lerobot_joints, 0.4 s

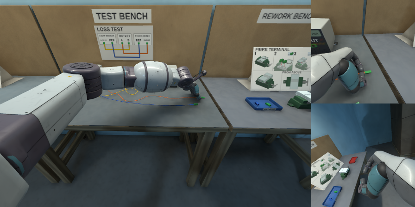R joints 148 78 -98 125 -133 75 -47, 759 -402 284, 70 33 -64, 42 -91 0, 9, tips 24 37 133, 26 79 135, 9 54 92. L joints 121 38 -94 79 -120 46 -84, 996 135 2, 17 -54 -83, -88 -47 12, 0, tips 24 -47 132, 27 -70 133, 9 -54 88. Torso joints 281. Base. Camera 254 43 446, 71 40 -58, 49 -87 0
{"right_j1.pos": 148.4, "right_j2.pos": 78.2, "right_j3.pos": -97.6, "right_j4.pos": 125.2, "right_j5.pos": -133.1, "right_j6.pos": 75.2, "right_j7.pos": -46.6, "right_grip.pos": 8, "right_thumb_x.pos": 23.8, "right_thumb_y.pos": 37.2, "right_thumb_z.pos": 133.5, "right_index_x.pos": 26.3, "right_index_y.pos": 79.1, "right_index_z.pos": 135.1, "right_middle_x.pos": 8.5, "right_middle_y.pos": 54.0, "right_middle_z.pos": 92.5, "left_j1.pos": 121.1, "left_j2.pos": 38.1, "left_j3.pos": -94.2, "left_j4.pos": 79.4, "left_j5.pos": -120.0, "left_j6.pos": 46.1, "left_j7.pos": -84.3, "left_grip.pos": 0, "left_thumb_x.pos": 24.5, "left_thumb_y.pos": -46.8, "left_thumb_z.pos": 131.6, "left_index_x.pos": 27.5, "left_index_y.pos": -69.7, "left_index_z.pos": 133.3, "left_middle_x.pos": 8.8, "left_middle_y.pos": -54.0, "left_middle_z.pos": 88.2, "t1.pos": 280.7, "forward.pos": 0.0, "left.pos": 0.0, "turn_left.pos": 0.0}

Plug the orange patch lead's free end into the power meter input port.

{"right_j1.pos": 148.3, "right_j2.pos": 78.3, "right_j3.pos": -97.7, "right_j4.pos": 125.1, "right_j5.pos": -133.2, "right_j6.pos": 75.0, "right_j7.pos": -46.6, "right_grip.pos": 8, "right_thumb_x.pos": 23.9, "right_thumb_y.pos": 36.8, "right_thumb_z.pos": 133.5, "right_index_x.pos": 26.3, "right_index_y.pos": 79.1, "right_index_z.pos": 135.1, "right_middle_x.pos": 8.5, "right_middle_y.pos": 53.8, "right_middle_z.pos": 92.1, "left_j1.pos": 119.6, "left_j2.pos": 38.7, "left_j3.pos": -92.9, "left_j4.pos": 80.2, "left_j5.pos": -122.7, "left_j6.pos": 44.7, "left_j7.pos": -82.8, "left_grip.pos": 1, "left_thumb_x.pos": 23.6, "left_thumb_y.pos": -43.1, "left_thumb_z.pos": 133.3, "left_index_x.pos": 26.5, "left_index_y.pos": -74.0, "left_index_z.pos": 135.1, "left_middle_x.pos": 8.8, "left_middle_y.pos": -54.7, "left_middle_z.pos": 93.3, "t1.pos": 281.2, "forward.pos": 0.0, "left.pos": 0.2, "turn_left.pos": 0.0}
